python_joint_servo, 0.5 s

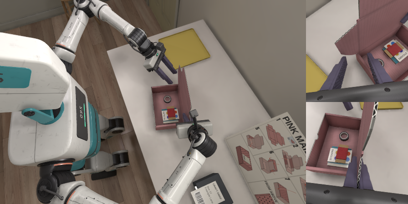R joints 104 34 -99 75 -50 65 -50, 567 -60 108, 6 61 -79, 99 -10 0, 2. L joints 120 54 -113 111 -87 48 26, 554 151 118, 52 -39 -76, -55 -83 5, 55. Torso joints 214. Base. Camera 401 -265 863, 4 38 -93, 98 -20 -4
right.servo_j([1.816, 0.592, -1.736, 1.312, -0.878, 1.134, -0.868])
right.gripper.move(0.002)
left.servo_j([2.093, 0.938, -1.967, 1.939, -1.526, 0.830, 0.462])
left.gripper.move(0.055)
torso.move(0.214)
base.move(0.000, 0.000, 0.000)

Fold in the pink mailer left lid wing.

right.servo_j([1.814, 0.593, -1.737, 1.313, -0.878, 1.133, -0.869])
right.gripper.move(0.000)
left.servo_j([1.694, 1.013, -1.546, 1.416, -0.930, 1.073, -0.817])
torso.move(0.215)
